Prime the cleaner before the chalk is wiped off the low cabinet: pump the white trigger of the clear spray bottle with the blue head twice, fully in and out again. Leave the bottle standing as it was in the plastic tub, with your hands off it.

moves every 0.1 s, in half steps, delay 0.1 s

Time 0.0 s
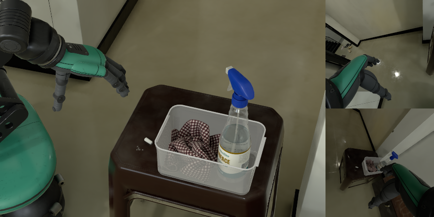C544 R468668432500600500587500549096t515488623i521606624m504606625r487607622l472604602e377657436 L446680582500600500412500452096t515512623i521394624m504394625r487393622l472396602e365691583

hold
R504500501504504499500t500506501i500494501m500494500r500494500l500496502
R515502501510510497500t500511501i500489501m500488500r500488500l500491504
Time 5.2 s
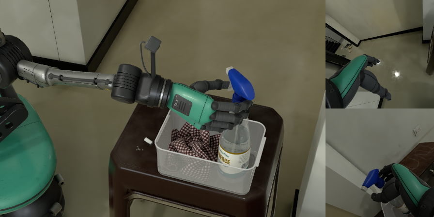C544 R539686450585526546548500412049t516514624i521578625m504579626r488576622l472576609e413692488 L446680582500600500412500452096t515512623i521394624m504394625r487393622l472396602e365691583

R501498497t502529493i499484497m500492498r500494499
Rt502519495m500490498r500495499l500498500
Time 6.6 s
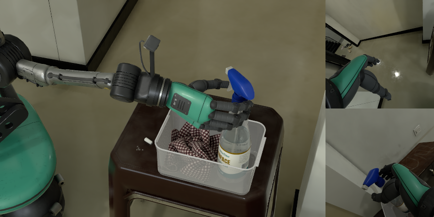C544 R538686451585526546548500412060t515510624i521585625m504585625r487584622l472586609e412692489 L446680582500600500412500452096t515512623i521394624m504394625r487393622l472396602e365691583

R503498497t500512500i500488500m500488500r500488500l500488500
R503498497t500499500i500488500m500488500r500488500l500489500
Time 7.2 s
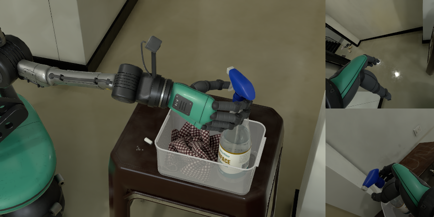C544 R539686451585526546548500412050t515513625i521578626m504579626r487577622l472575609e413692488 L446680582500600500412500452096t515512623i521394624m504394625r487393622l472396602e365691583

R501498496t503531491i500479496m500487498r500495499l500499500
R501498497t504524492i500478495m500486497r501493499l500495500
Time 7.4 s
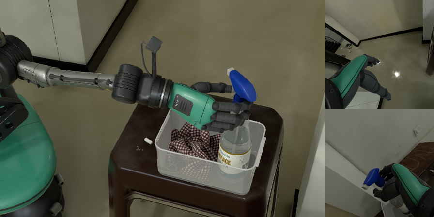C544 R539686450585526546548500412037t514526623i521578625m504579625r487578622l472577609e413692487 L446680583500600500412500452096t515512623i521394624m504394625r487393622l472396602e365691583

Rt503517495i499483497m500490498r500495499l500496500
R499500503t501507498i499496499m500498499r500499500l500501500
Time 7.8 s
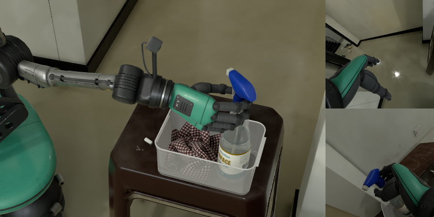C544 R539686450585526546548500412036t513524623i522574625m503576625r488574621l472573609e413692487 L446680582500600500412500452096t515512623i521394624m504394625r487393622l472396602e365691583

R496500508t501504499i499503500m501503500r500504500l500504500
R497500505t500505499i499501500m501501499r500502500l500504500
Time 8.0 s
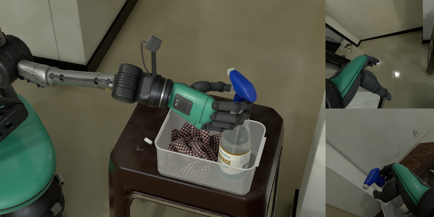C544 R539686451585526546548500412048t514518624i522581625m503581625r488579622l472577609e413692488 L446680583500600500412500452096t515512623i521394624m504394625r487393622l472396602e365691583

Rt499500500i500503500m501504500r500505500l500507500
Rt500490501i500509500m500510500r500509500l500511499
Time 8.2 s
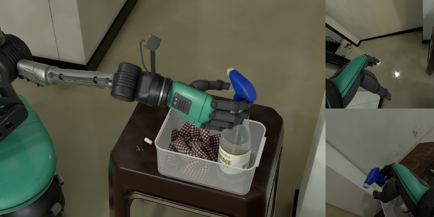C544 R538686451585526546548500412051t514517624i521583625m504583625r488581622l472579609e413692489 L446680583500600500412500452096t515512623i521394624m504394625r487393622l472396602e365691583

Rt500480501i500516500m500517500r500512500l500513498
Rt501478500i500513500m500512500r500511499l500510498
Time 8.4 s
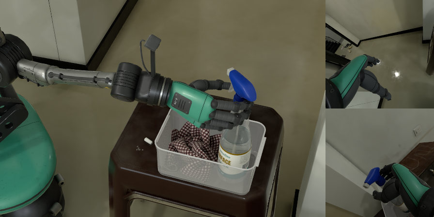C544 R538686451585526546548500412055t514516624i521586625m504587625r488585622l472585609e413692489 L446680582500600500412500452096t515512623i521394624m504394625r487393622l472396602e365691583

Rt501487499i500504500m500504500r500506499
Rt501498500i500497500m500497500l500502499
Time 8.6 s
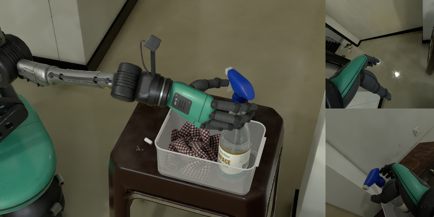C544 R538686451585526546548500412082t514501625i521597626m504598625r488593622l472594608e413692489 L446680582500600500412500452096t515512623i521394624m504394625r487393622l472396602e365691583

Rm500496500
R497498499t500498500i500503500m500502500r500505500l500505498
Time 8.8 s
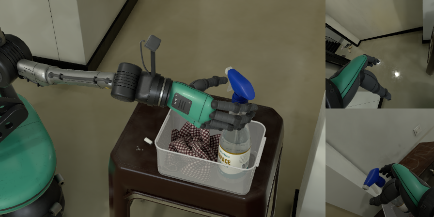C544 R538686451585526546548500412084t515497624i521595626m504596625r487595621l472594607e413692489 L446680582500600500412500452096t515512623i521394624m504394625r487393622l472396602e365691583

R492496496t500491499i500509499m500509500r500507500l500510495
R485494492t500490499i500510499m500511500r500511500
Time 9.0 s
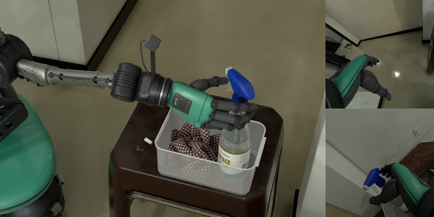C544 R538686451585526546548500412083t515498624i521595626m504596625r487596621l472594607e413692489 L446680582500600500412500452096t515512623i521394624m504394625r487393622l472396602e365691583

R474492485i500507499l500507496
R462488479
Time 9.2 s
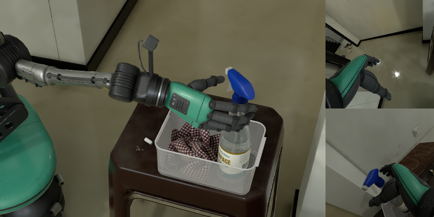C544 R537686450585526546548500412096t515490624i521603625m504603625r487602621l473601604e411692488 L446680582500600500412500452096t515512623i521394624m504394625r487393622l472396602e365691583

R446484471
R436480466
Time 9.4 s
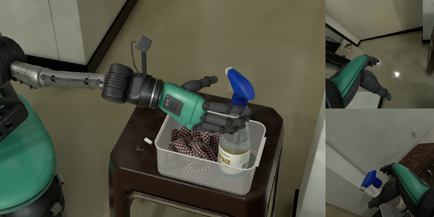C544 R533685448585526546548500412096t515488623i521605624m504606625r487607621l473602604e408693487 L446680582500600500412500452096t515512623i521394624m504394625r487393622l472396602e365691583

R437478468
R446478471
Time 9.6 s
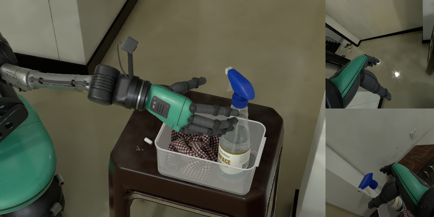C544 R525682444585526546548500412096t515488623i521604625m504606625r487607621l473602604e401693484 L446680582500600500412500452096t515512623i521394624m504394625r487393622l472396602e365691583

R462480479
R477482488
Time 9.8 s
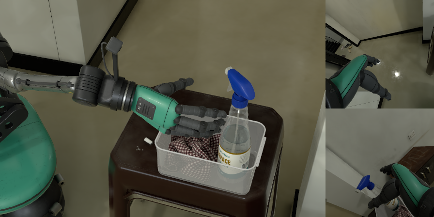C544 R520680441585526546548500412096t515488623i521604625m504606625r487607621l473602604e398693483 L446680582500600500412500452096t515512623i521394624m504394625r487393622l472396602e365691583

R490490495
hold
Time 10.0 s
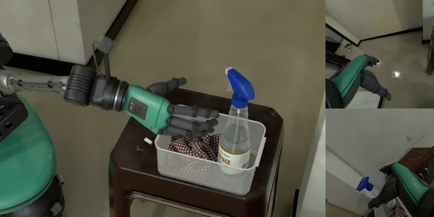C544 R518678440585526546548500412096t515488623i521604625m504606625r487607621l473602603e397692482 L446680582500600500412500452096t515512623i521394624m504394625r487393622l472396602e365691583

hold
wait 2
Rl499502499
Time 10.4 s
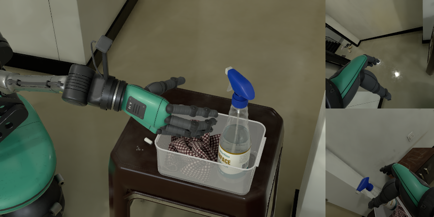C544 R517678440585526546548500412096t515488623i521604625m504606625r487607621l473602603e396692482 L446680582500600500412500452096t515512623i521394624m504394625r487393622l472396602e365691583

hold
hold
hold
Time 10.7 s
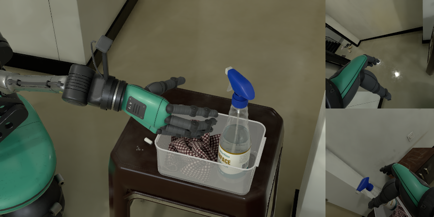C544 R517678440585526546548500412096t515488623i521604625m504606625r487607621l472604603e396692482 L446680582500600500412500452096t515512623i521394624m504394625r487393622l472396602e365691583

hold
hold
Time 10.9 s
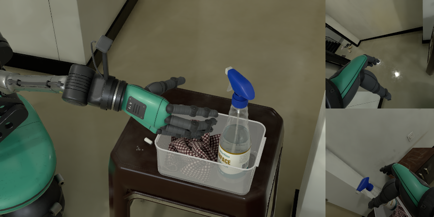C544 R517678440585526546548500412096t515488623i521604625m504606625r487607621l472604602e396692482 L446680582500600500412500452096t515512623i521394624m504394625r487393622l472396602e365691583

hold
hold
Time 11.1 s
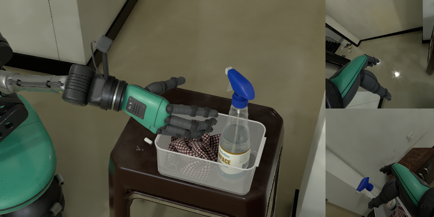C544 R517678440585526546548500412096t515488623i521604625m504606625r487607621l472604602e396692482 L446680582500600500412500452096t515512623i521394624m504394625r487393622l472396602e365691583

hold
hold
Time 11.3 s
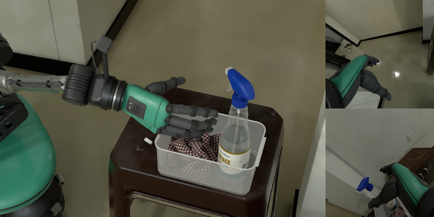C544 R517678440585526546548500412096t515488623i521604625m504606625r487607621l472604602e396692482 L446680582500600500412500452096t515512623i521394624m504394625r487393622l472396602e365691583

hold
